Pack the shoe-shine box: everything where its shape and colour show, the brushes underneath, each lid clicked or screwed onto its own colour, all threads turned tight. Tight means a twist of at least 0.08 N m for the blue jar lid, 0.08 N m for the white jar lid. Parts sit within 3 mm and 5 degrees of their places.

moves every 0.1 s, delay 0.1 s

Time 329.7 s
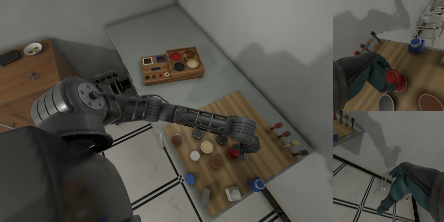C564 R586644138499600500595501531096t515488623i521606624m504606625r487607622e484597089 L582669283486599500401486503043t515483624i524424625m506425625r490457556e482635317 E572564

L495503498497500499500
L490507495495500499500
L490509495496500500500
L494509497498500500500
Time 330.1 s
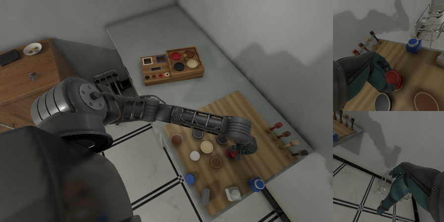C564 R586644138499600500595501531096t515488623i521606624m504606625r487607622e484597089 L580671282487599496401487503043t515483624i524424625m506425625r490457556e479636317 E572564

L499505499499500500500
hold
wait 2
L500501500
L500503500
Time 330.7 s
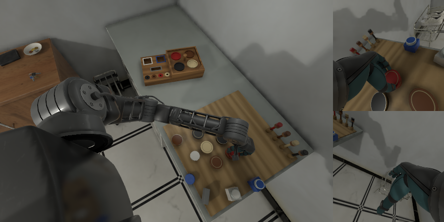C564 R586644138499600500595501531096t515488623i521606624m504606625r487607622e484597089 L579673281487599495401487503043t515483624i524424625m506425625r490457556e477637317 E572564

L500505500
L500506500
L500505500
L500505500
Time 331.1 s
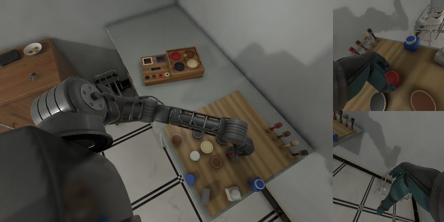C564 R586644138499600500595501531096t515488623i521606624m504606625r487607622e484597089 L579675281487599495401487503043t515483624i524424625m506425625r490457556e477637316 E572564

L500504500
hold
L500500500
hold
hold
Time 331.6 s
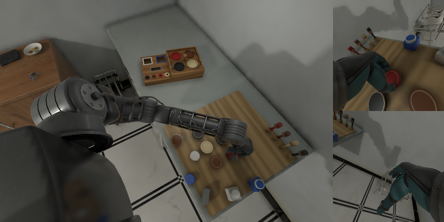C564 R586644138499600500595501531096t515488623i521606624m504606625r487607622e484597089 L579676281487599495401487503043t514483624i524425625m506426625r490457556e477637316 E572564

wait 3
L499502500
L498505500
L498507500
L497510500
L496513499
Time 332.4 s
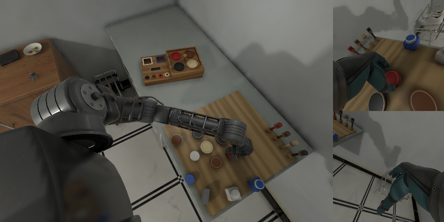C564 R586644138499600500595501531096t515488623i521606624m504606625r487607622e483597089 L579676281487599495401488503043t514484624i524425625m506426625r490457556e477638316 E572564

L495514499
L494516499t502478496
L494517499t502484498i499505499m501506499r500500501
L493517500t502482498r500501502
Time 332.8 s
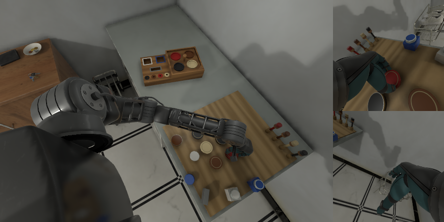C564 R586644138499600500595501531096t515488623i521606624m504606625r487607622e483597088 L579677281487599495401487503043t514485624i524426625m506427624r490457556e476638316 E572564

L492518499
L492518499t502480497i500506499m500507498
Lt502477496i499508499m499509498
hold
Lt503475496i499509499m500510498r500500499
Lt503474495i499510498
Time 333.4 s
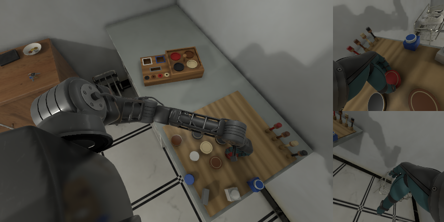C564 R586644138499600500595501531096t515488623i521606624m504606625r487607622e483597088 L579677281487599495401487503043t514485624i523426625m506427624r490458557e476638316 E572564

L496500499t501487498i500505499m500505499
L493499499t499500500i499500500m499500500r500500501
L492498499500500496500t500503500i500498500m499498500r500500501
L493494500502500493500t500504500i500497500m500497500
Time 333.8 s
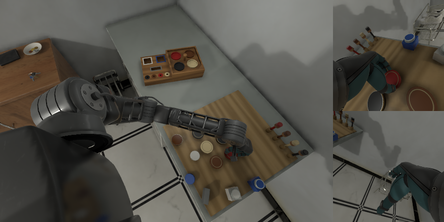C564 R586644138499600500595501531096t515488623i521606624m504606625r487607622e484597089 L578676281487599495401487503045t514486624i523426625m506427625r490458557e477638316 E572564

L494492500503500491500i500497500
L494492499503500491500t501500500i500497500m500496500r500501502
L495495499503500493500t501498500i500497500m500497500r500501505
Lm500497500r500501505
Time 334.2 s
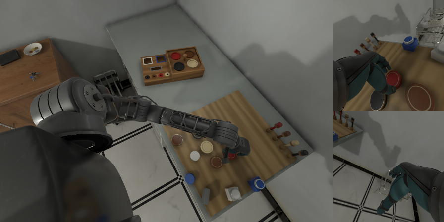C564 R586644138499600500595501531096t515488623i521606624m504606625r487607622e484597089 L575673281500600499400500503051t514488624i523422625m506422625r490459559e469639318 E572564

Lr500501505
Lr500501504
hold
Lt500510500i500489500m501489500
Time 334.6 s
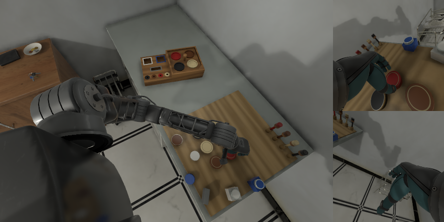C564 R586644138499600500595501531096t515488623i521606624m504606625r487607622e484597089 L575673281500600500400500503051t515487624i524421625m506421625r490460565e469639318 E572564

Lr500500501
hold
Lm500497500
hold
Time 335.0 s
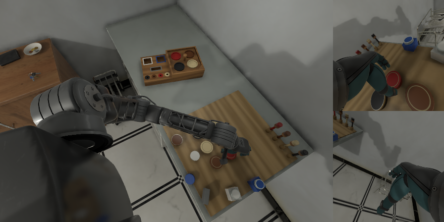C564 R586644138499600500595501531096t515488623i521606624m504606625r487607622e484597089 L575673281500600500400500503071t515496624i524410625m507410625r490460566e469639318 E572564

hold
L499503500
L498508500500500502500
L498511500
L500510500
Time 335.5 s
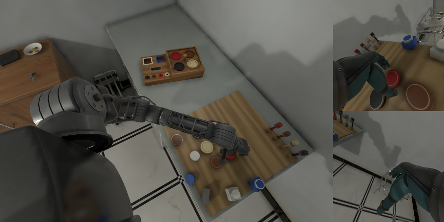C564 R586644138499600500595501531096t515488623i521606624m504606625r487607622e484597089 L575675281498600500400498503072t515497624i524410625m506410625r490460566e468639318 E572564

L500507500
hold
L500501500
hold
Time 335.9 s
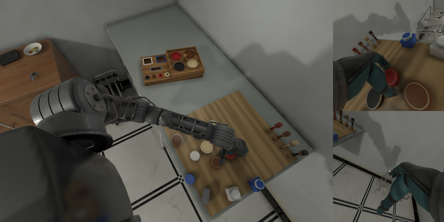C564 R586644138499600500595501531096t515488623i521606624m504606625r487607622e484597089 L575678281498600500400498503072t515497624i524410625m506410625r490460566e468639317 E572564

hold
Lt500493500i500506500m500505500
hold
Li500506500m500505500
Lt500495500i500506500m500505500
Lt500495500i500505500m500505500
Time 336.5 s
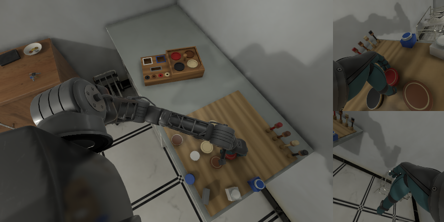C564 R586644138499600500595501531096t515488623i521606624m504606625r487607622e484597089 L575678281498600500400498503060t515490624i524416625m506415625r490460566e468639317 E572564

Li500505500m500505500
Lt500501500i500499500m500505500
Lt501496500i500502500m500501500
Lt501486499i499506500m500504499r500500498
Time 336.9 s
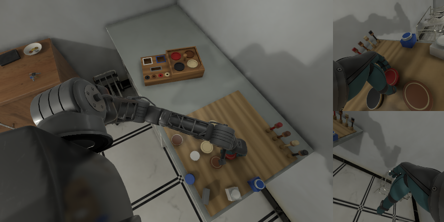C564 R586644138499600500595501531096t515488623i521606624m504606625r487607622e484597089 L575678281498600500400498503055t515489624i524419625m506420625r490460566e468639317 E572564

Lt502476497i499511499m500508498r500500497
L500493500t501476496i499512499m500510498
L500480500t501476496i499513498m500512498r500500497
L499466503i499514498r500500497
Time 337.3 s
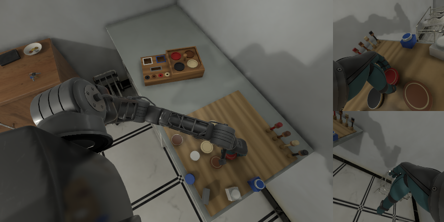C564 R586644138499600500595501531096t515488623i521606624m504606625r487607622e484597089 L574676281498600500400498503052t515486624i524419625m506419625r490460563e468639318 E572564

L497455507500499500500
L494452514500497500500r500500497
L491454523500495500500
L487461532500494501500r500499497
